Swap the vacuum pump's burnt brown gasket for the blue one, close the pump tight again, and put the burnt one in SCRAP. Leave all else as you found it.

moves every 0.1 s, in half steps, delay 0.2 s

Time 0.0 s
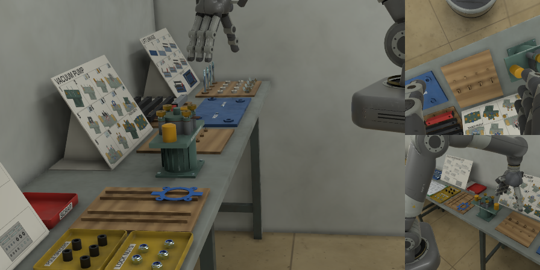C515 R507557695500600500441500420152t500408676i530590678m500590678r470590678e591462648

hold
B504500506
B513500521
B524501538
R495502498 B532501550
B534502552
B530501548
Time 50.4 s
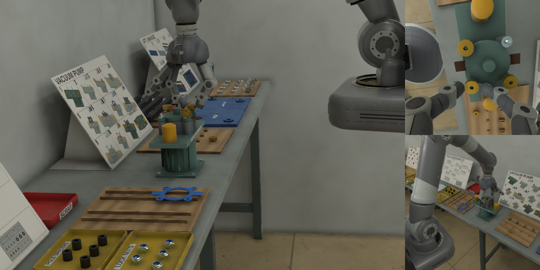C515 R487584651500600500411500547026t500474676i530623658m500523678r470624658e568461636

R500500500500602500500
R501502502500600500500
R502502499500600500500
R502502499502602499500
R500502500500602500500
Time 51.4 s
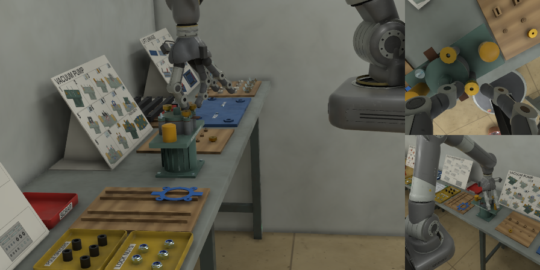C515 R487585650500600500579500562026t500474676i530624657m500524678r470625657e566461627

R500500500502600499500
R500500500500572500500m500495500
R500500500500532500500t500501500m500498499
Rt500504499i500497503m500494498r500496503
Ri500493506m500495498r500494506
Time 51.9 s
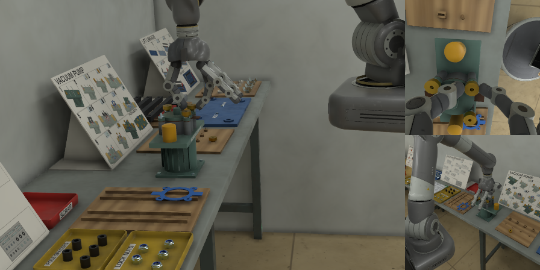C515 R487585650500600500597500476023t500474676i530624657m500520679r470625657e565462622

Rm500494498r500493506
R500498500500472500500i500494505r500492506
R500498500500428500500i500494505r500492506
R500500500500404500500i500494504
R500500500500398500500i500498502r500494504
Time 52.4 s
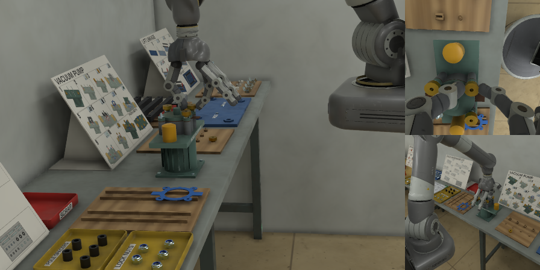C515 R487585650500600500598500482021t500475676i530618663m500519678r470617663e565462622

R500498500500398500500
R498498501498398501500i500498501
R498500501498398501500i500499500r500498501
R500500500500398500500
R500498500500398500500i500497502
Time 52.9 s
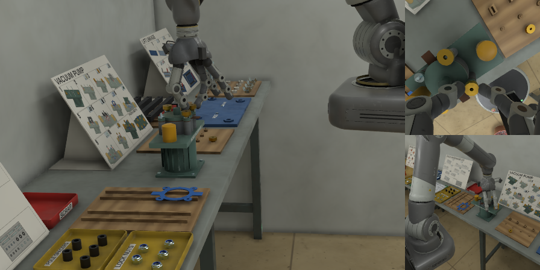C515 R487585650500600500570500571020t500475676i530614666m500519678r470609669e566461628

R500498500500398500500
R500500500500398500500
R500500500500398500500
R500498500500400500500
R500498500500400500500
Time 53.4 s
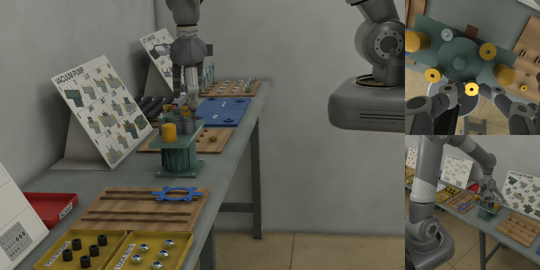C515 R487585650500600500478500598020t500475676i530609669m500519678r470608669e567461632

R500500500499398498500
R500500500499398498500
R500500500500398500500
R502498499500398500500
R502498499500398500500
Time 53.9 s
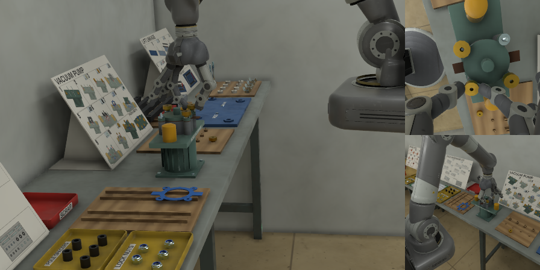C515 R487585650500600500407500536020t500475676i530609669m500519678r470608669e568461637

R502500499500398500500
R502500499500400500500
R502500499500398500500
R503500501500398500500
R501500502500400500500
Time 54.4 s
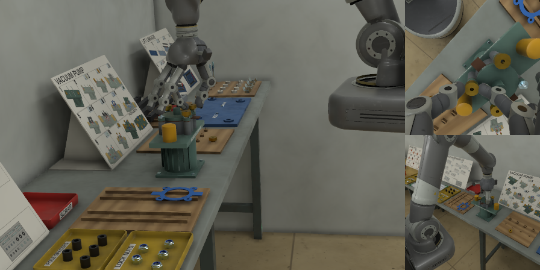C515 R487585650500600500419500441021t500475676i530609669m500519678r470608669e569461641

R501500502500400500500
R503500501500398500500
R503500501500398500500
R501500502500398500500t500502500m500497499
R501498502500398500500t500501500m500499500
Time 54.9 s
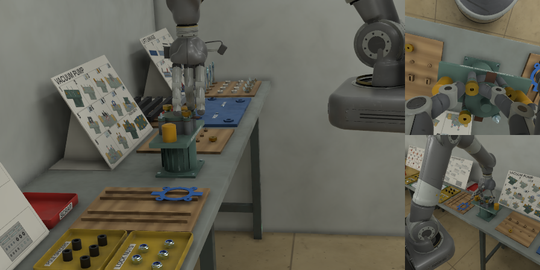C515 R487585650500600500505500400020t500476676i530609669m500520678r470608669e570461646

R501498502500412500500t500499500m500501500
R500500500500452500500t500498500m500502500
R500500500500486500500
hold
hold
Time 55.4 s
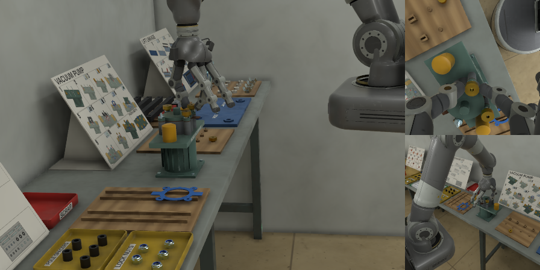C515 R487585650500600500576500435023t500474676i530609669m500521678r470608669e570462651

R500500500500546500500t500501500
R499498498500590500500
R499496498502602499500i500504498m500502500r500504498
R498496501500602500500i500509493r500510494
R498498501500602500500m500501500
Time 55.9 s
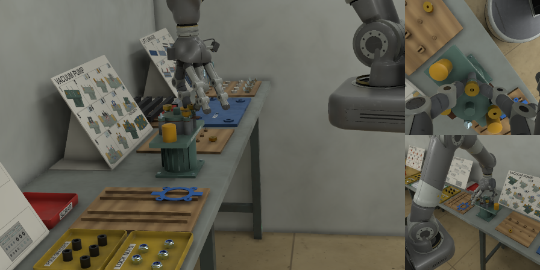C515 R487585650500600500550500414024t500474676i530609669m500522678r470608669e570462649

R500498500500602500500i500505496
R500498500500600500500i500503497r500504496
R500500500500600500500r500505496
R500500500500602500500i500505496
R500498500500602500500
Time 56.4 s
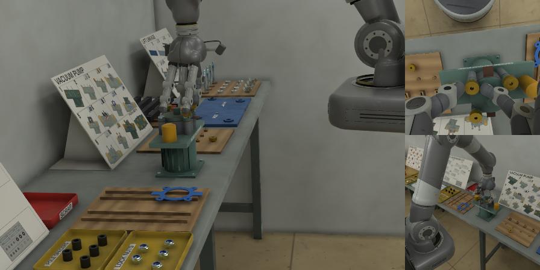C515 R487584650500600500455500411026t500474676i530614666m500523678r470617663e570461644

R500498500500602500500i500506495r500505496
R499498503500602500500i500505496r500504496
R499500503500600500500i500505496
R500500500500600500500
R500500500500602500500i500505496
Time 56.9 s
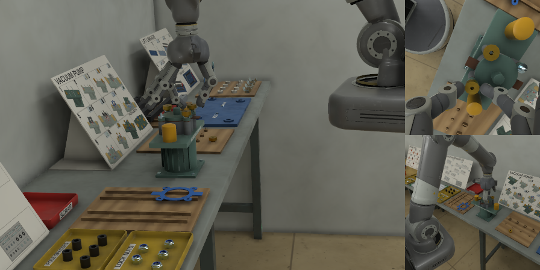C515 R487584650500600500401500489026t500474676i530616664m500523678r470623659e569461639

R500500500500602500500i500505496
R501500502500602500500
R501500502500602500500
R502500499500600500500
R502502499500600500500
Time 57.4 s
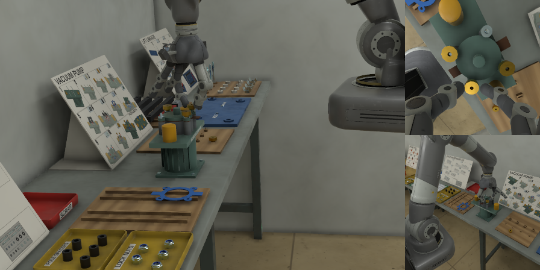C515 R487584650500600500437500577026t500474676i530623658m500523678r470624657e568461635

R500502500500602500500
R500502500500602500500
R503502501502602499500
R502502499502602499500
R500502500500600500500
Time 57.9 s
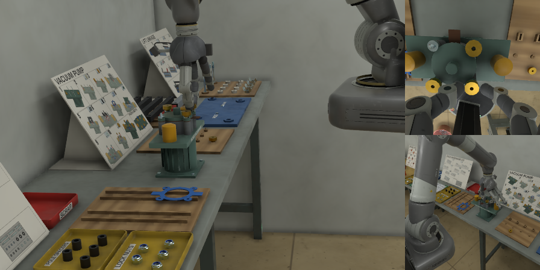C515 R487584650500600499530501595026t500474676i530625657m500523678r470624657e567461631

R500502500500600500500
R500502500502602499500t500502500m500498500
R502502499502602499500t500501500m500494500
R502500499500600500500
R500500500501574502500m500494500
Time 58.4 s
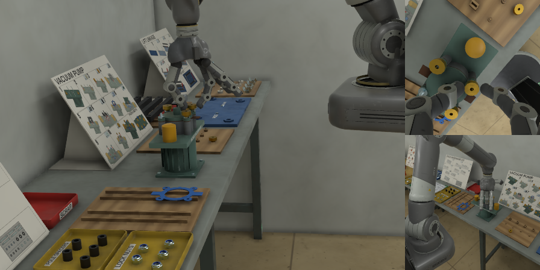C515 R487585650500600500596500527025t500474676i530625657m500523678r470624657e566461625

R500500500500532500500t500502500m500497499
Rt500504499i500496504m500494498r500495504
Ri500493506m500495497r500493506
Rt500505499i500493506m500493498r500493506
R500500500501472502500i500494505r500493505
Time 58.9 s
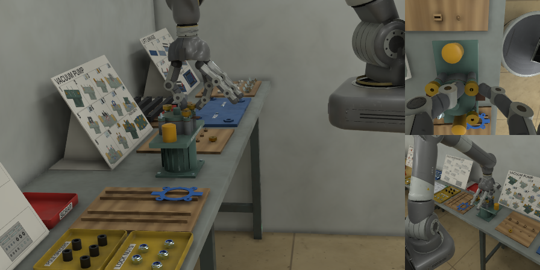C515 R487585650500600500596500473021t500475676i530624657m500520679r470624658e565462622

R500498500500428500500i500495504r500492506
R501498502500404500500m500493498r500492505
R499500503500398500500
R500500500500398500500
R500500500500398500500i500499501r500498501
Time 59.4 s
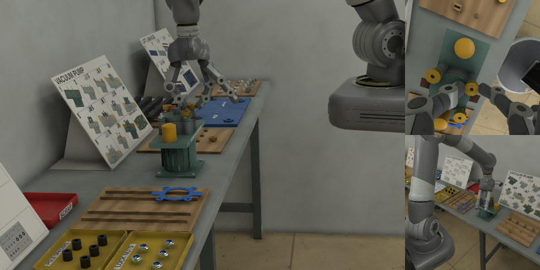C515 R487585650500600500598500519020t500476676i530615665m500519679r470612667e566461625

R500500500500398500500
R500500500500398500500
R500500500500400500500i500501499
R500500500500398500500
R500500500499398498500
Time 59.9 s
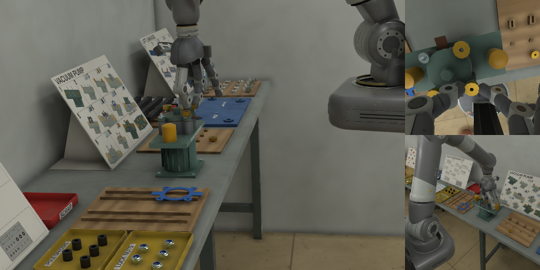C515 R487585650500600500537500593020t500476676i530614666m500519679r470608669e567461630

R500500500499398498500
R500500500498400501500
R500498500498400501500
R500500500500398500500
R500500500500398500500
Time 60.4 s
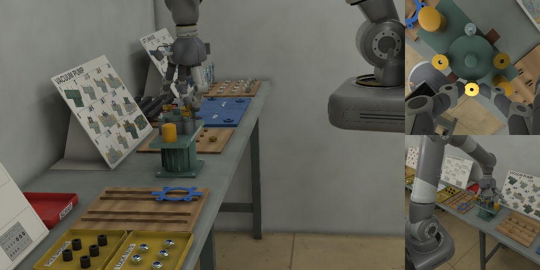C515 R487585650500600500443500582020t500476676i530612668m500519679r470608669e568461635

R500498500500398500500
R500500500500398500500
R500500500500398500500
R502500499500398500500
R502500499500400500500
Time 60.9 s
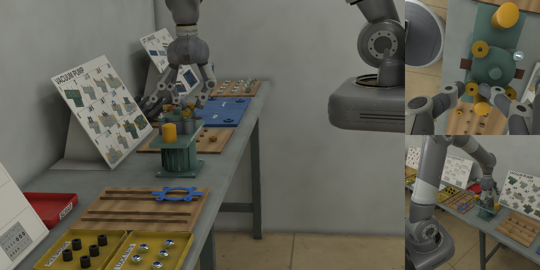C515 R487585650500600500400500496020t500476676i530612668m500519679r470608669e568461639

R500500500500398500500
R500500500500398500500
R503500501500398500500
R503500501500398500500
R501500502502400499500
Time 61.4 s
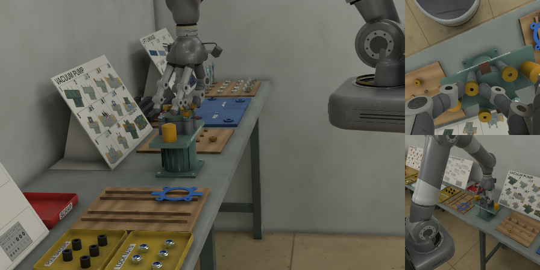C515 R487585650500600500449500414020t500476676i530612668m500519679r470608669e569461644

R500500500502398499500
R501500502500398500500t500502499i500502498m500496498
R501500502500400500500t500501500i500501500m500499500
R500500500500412500500t500499500i500501500m500501500
R500498500500450500500t500497500m500502500
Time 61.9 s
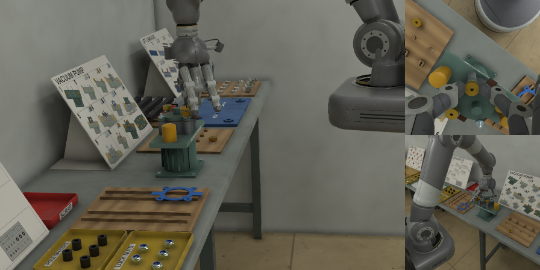C515 R487584650500600500544500410020t500476676i530611668m500520679r470608669e570462649

Rt500496500m500503500
hold
Rt500499500i500502498m500503500r500502499
R500500500500514500500t500501499i500508494m500502499r500509494
R500500500500554500500i500506495m500500499r500510493
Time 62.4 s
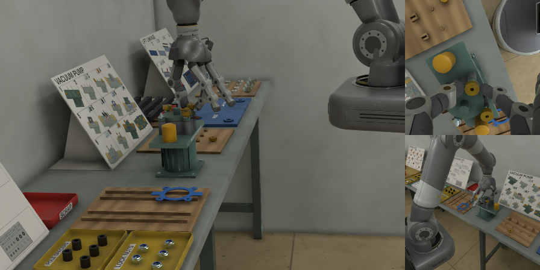C515 R487584650500600500577500436027t500473676i530611668m500523679r470608669e571462651

R500498500500588500500r500510493
R499498498500600500500t500501500i500507494r500508494
R500498500500602500500i500509493r500506496
R500498500500602500500r500504497
R500498500500602500500r500502498
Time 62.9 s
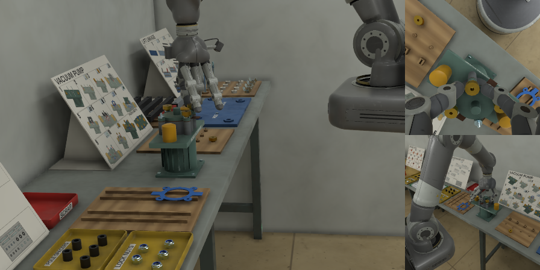C515 R487584650500600500529500404027t500474676i530617663m500524678r470620661e570461648

R498498501500602500500i500501499
R498498501500600500500i500502498r500503497
R500498500500602500500
R500498500500602500500r500505496
R501498502500602500500r500505496
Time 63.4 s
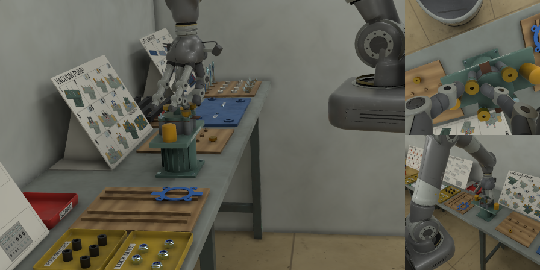C515 R487584650500600500436500424026t500474676i530623659m500524678r470620661e569461643

R501498502500602500500i500503497r500502498
R500500500500600500500
R500500500500600500500
R501500502500602500500r500502498
R501500502500602500500r500503497
